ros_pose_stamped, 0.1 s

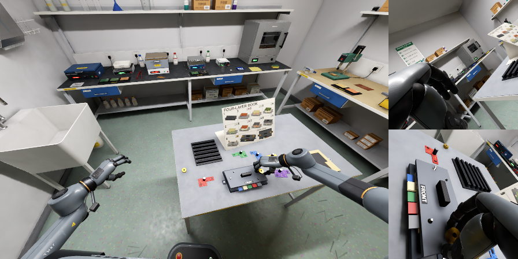R 511 -368 54, 0 -1 -100, 41 91 0, 30, tips 16 24 124, 26 70 125, 6 70 125, -13 40 66. L 437 361 172, 58 -27 -77, -69 32 -64, 46, tips 17 -15 123, 26 -78 125, 6 -78 125, -13 -40 67. Base. Head 3 45. Camera 131 4 753, 71 3 -70, 5 -100 0
right_pose: {position: {x: 0.5113, y: -0.3679, z: 0.0540}, orientation: {x: 0.210, y: 0.978, z: -0.003, w: 0.002}}
right_gripper: {position: 0.0296}
right_thumb: {thumb_x: 0.0165, thumb_y: 0.0239, thumb_z: 0.1238}
right_index: {index_x: 0.0256, index_y: 0.0700, index_z: 0.1250}
right_middle: {middle_x: 0.0056, middle_y: 0.0699, middle_z: 0.1249}
right_ring: {ring_x: -0.0131, ring_y: 0.0404, ring_z: 0.0664}
left_pose: {position: {x: 0.4374, y: 0.3610, z: 0.1721}, orientation: {x: -0.506, y: 0.792, z: -0.288, w: 0.185}}
left_gripper: {position: 0.0462}
left_thumb: {thumb_x: 0.0169, thumb_y: -0.0152, thumb_z: 0.1234}
left_index: {index_x: 0.0264, index_y: -0.0781, index_z: 0.1251}
left_middle: {middle_x: 0.0056, middle_y: -0.0777, middle_z: 0.1247}
left_ring: {ring_x: -0.0131, ring_y: -0.0403, ring_z: 0.0667}
base: {forward: 0.0000, left: 0.0000, turn_left: 0.000}
head: {pan: 0.047, tilt: 0.779}

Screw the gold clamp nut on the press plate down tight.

right_pose: {position: {x: 0.5128, y: -0.3677, z: 0.0550}, orientation: {x: 0.021, y: 1.000, z: -0.001, w: -0.002}}
right_thumb: {thumb_x: 0.0169, thumb_y: 0.0235, thumb_z: 0.1238}
right_index: {index_x: 0.0260, index_y: 0.0699, index_z: 0.1250}
right_middle: {middle_x: 0.0056, middle_y: 0.0705, middle_z: 0.1249}
right_ring: {ring_x: -0.0133, ring_y: 0.0403, ring_z: 0.0662}
left_pose: {position: {x: 0.4378, y: 0.3610, z: 0.1715}, orientation: {x: -0.506, y: 0.792, z: -0.288, w: 0.185}}
left_gripper: {position: 0.0465}
left_thumb: {thumb_x: 0.0170, thumb_y: -0.0153, thumb_z: 0.1235}
left_index: {index_x: 0.0261, index_y: -0.0783, index_z: 0.1251}
left_middle: {middle_x: 0.0056, middle_y: -0.0778, middle_z: 0.1247}
left_ring: {ring_x: -0.0134, ring_y: -0.0408, ring_z: 0.0663}
head: {pan: 0.045, tilt: 0.779}
